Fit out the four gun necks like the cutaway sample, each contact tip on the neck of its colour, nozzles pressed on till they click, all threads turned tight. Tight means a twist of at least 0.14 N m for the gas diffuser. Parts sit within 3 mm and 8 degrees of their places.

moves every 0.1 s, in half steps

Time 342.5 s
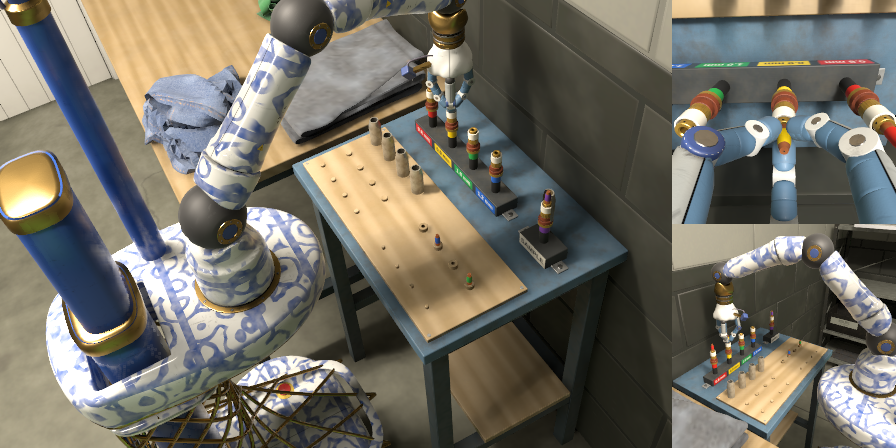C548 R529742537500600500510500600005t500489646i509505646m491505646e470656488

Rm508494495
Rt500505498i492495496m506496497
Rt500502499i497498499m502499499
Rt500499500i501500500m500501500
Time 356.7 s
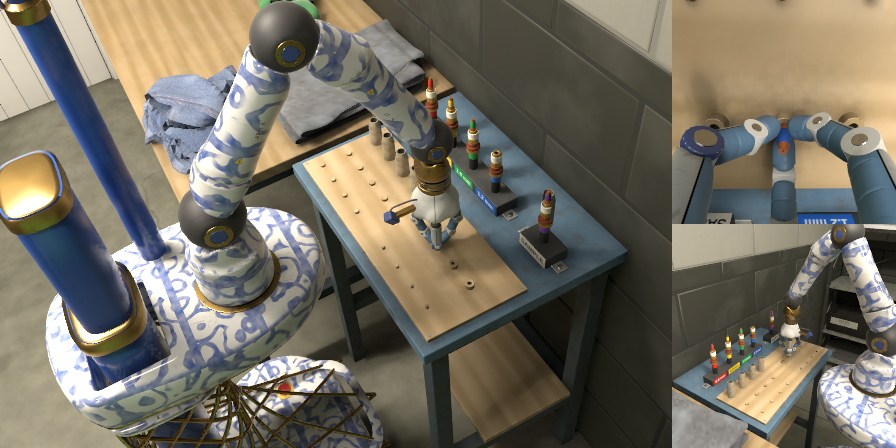C548 R515770472500600500508500600007t500489646i510506646m490505646e467644463

Rt500507496m510494494
R500494500
R500482500
R500468500m509495495
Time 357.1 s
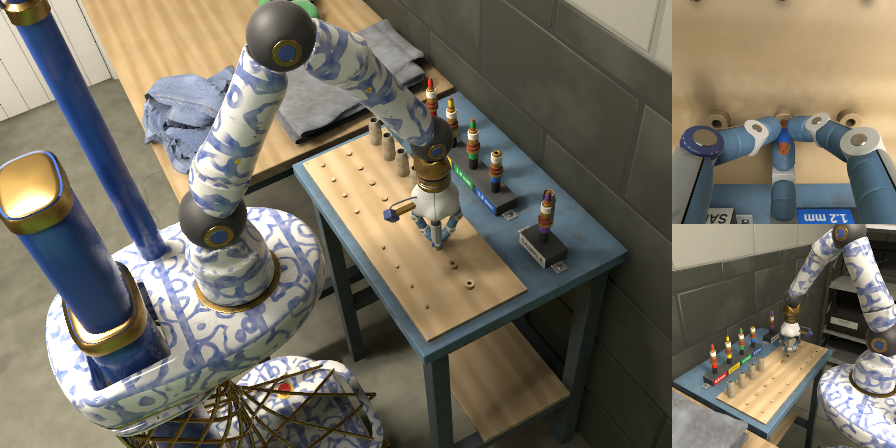C548 R515768472500600500508500600006t500489645i509505645m491505646e466643462

R500456500
R507442507
R517430517
R535426530
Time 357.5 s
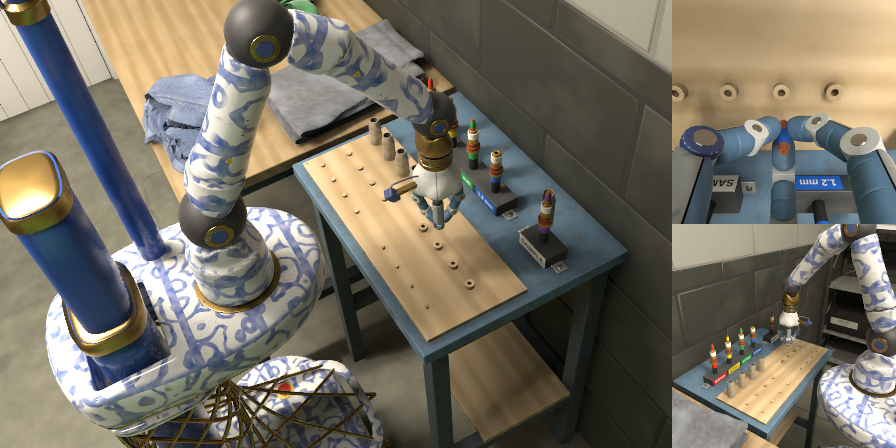C548 R518755474500600500508500600006t500489645i509505645m491505646e460639461

R548428545
R561432558
R567438563
R570446566
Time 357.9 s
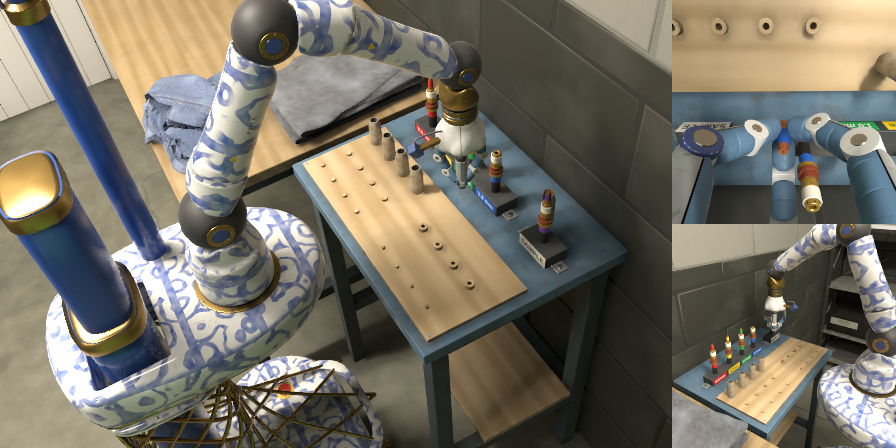C548 R530741486500600499508501600005t500489645i509505645m491505646e461641464

R572450566
R571460568
R567474563
R552494550
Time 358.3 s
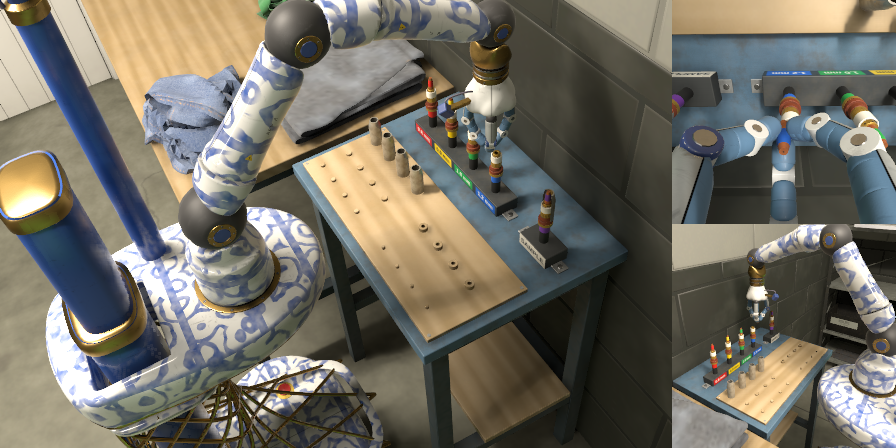C548 R544734499500600499508501600005t500489645i509505645m491505646e471648470

R532518530
R513526512
R504516504
hold
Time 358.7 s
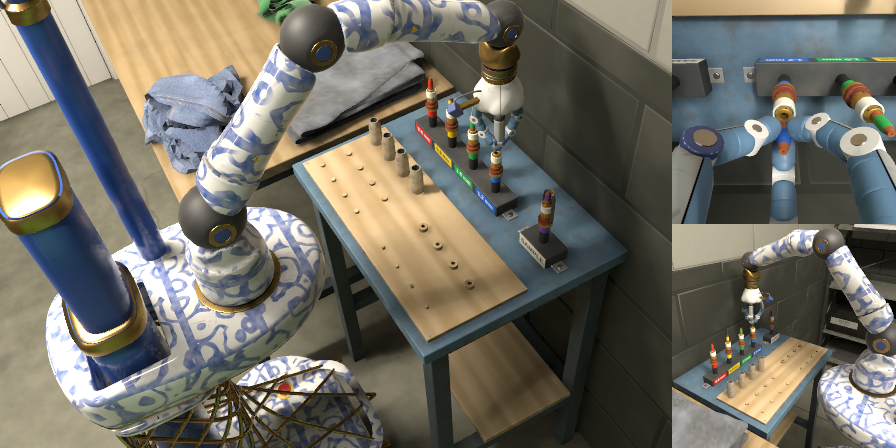C548 R547737501500600499508501600005t500489645i509505645m491505646e475652473

hold
R501502499
R500506497
R499510499
R500510500
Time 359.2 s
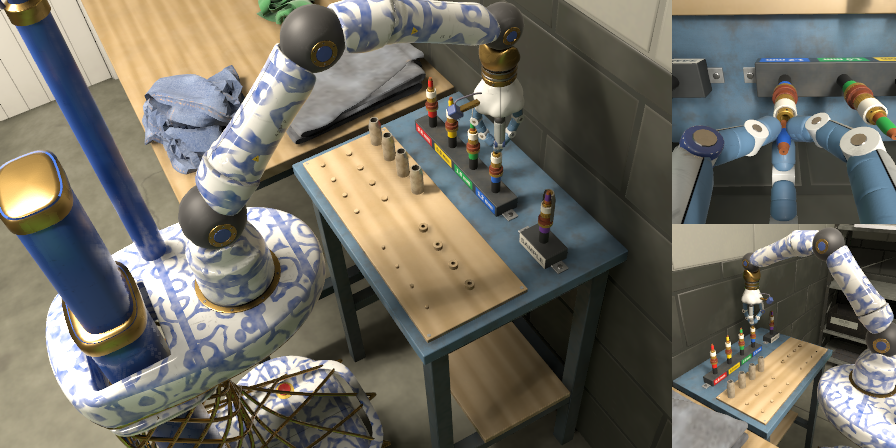C548 R547739501500600500508500600005t500489645i509505645m491505646e476652473

R500512500
R500512500
R497512500
R499510501
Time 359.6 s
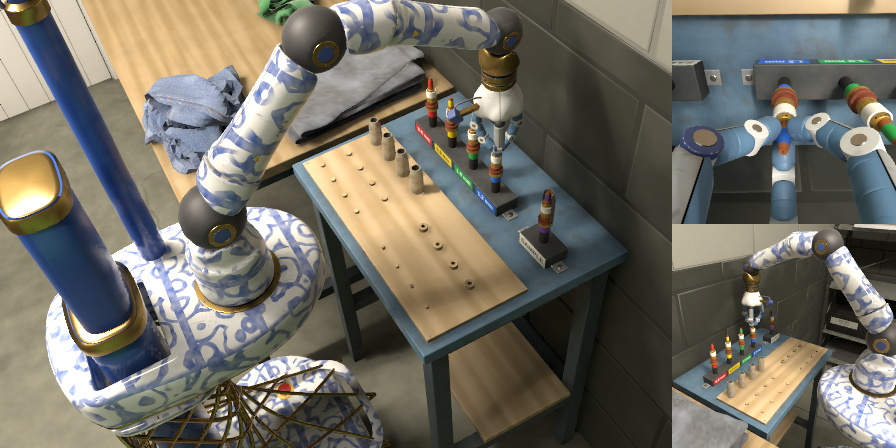C548 R547741501500600500508500600005t500489645i509505645m491505646e476653473

R500506500
hold
hold
hold
Rt500503499i495497498m505497498
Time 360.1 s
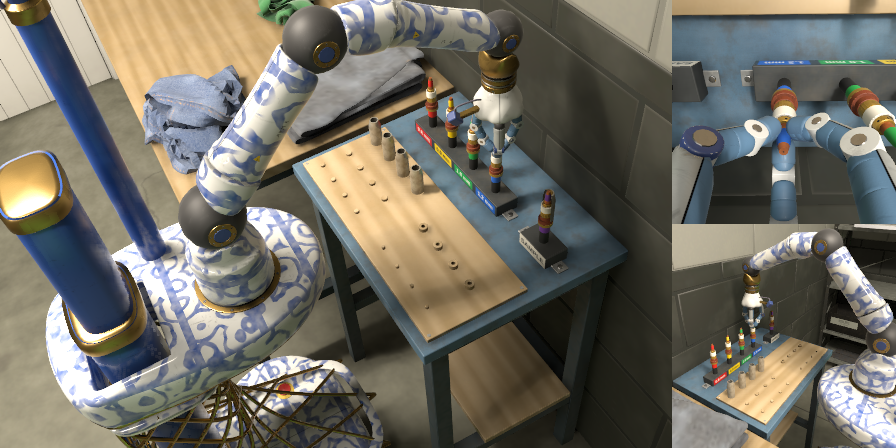C548 R547742501500600500508500600006t500489645i509505645m491505646e476653473

Rt500499500i499500500m501500500
Ri501500500m499500500
Rt500498500i501501500m499501500
Ri502501499m498501499
Rt500497500i502502500m498502500
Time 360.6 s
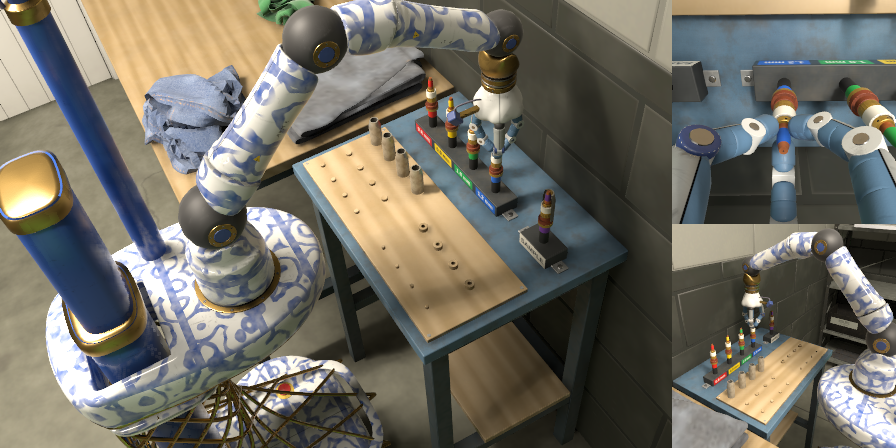C548 R547742501500600500508500600010t500487646i511506646m489506646e476653473

Rt500491500i508505500m491505500
Rt500489501i510506501m489507501
Rt500491501i509505501
Ri506503501
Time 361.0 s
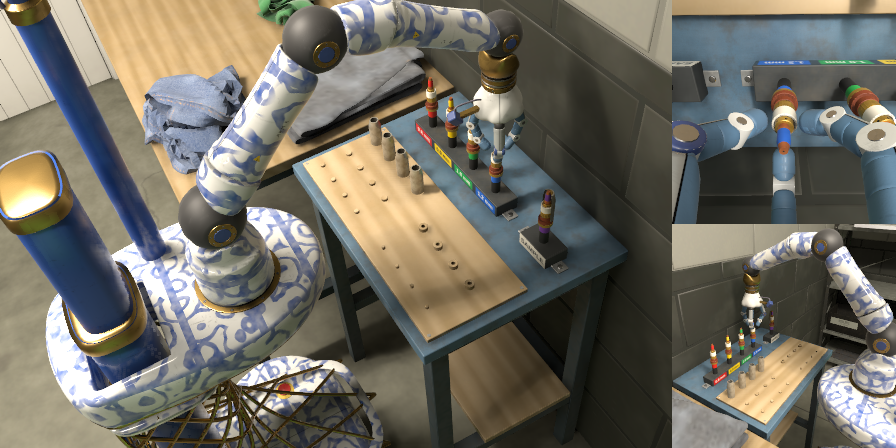C548 R547742501500600500508500600031t500476647i520511646m480512646e476653473

Rt500498500
hold
R500498500t500499500
R500496500
R500484500
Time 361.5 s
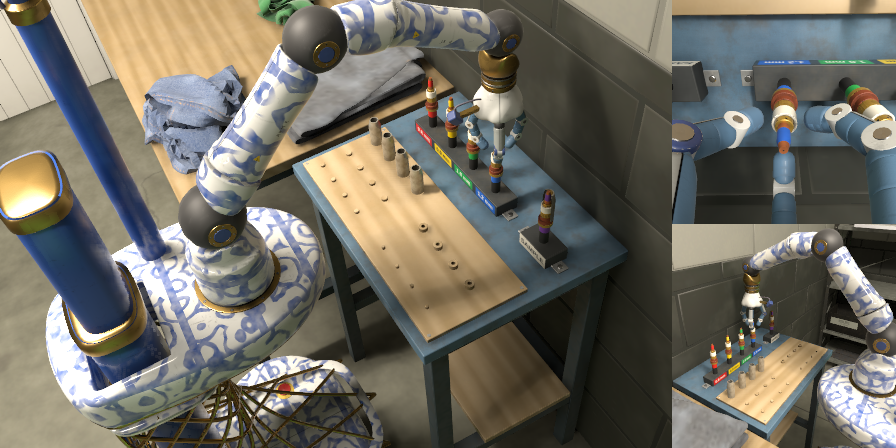C548 R547742501500600500508500600036t500474647i522513647m478513647e476653473

R500464500
R483456503500498500500
R454464511500494500500
R426490520500492500500
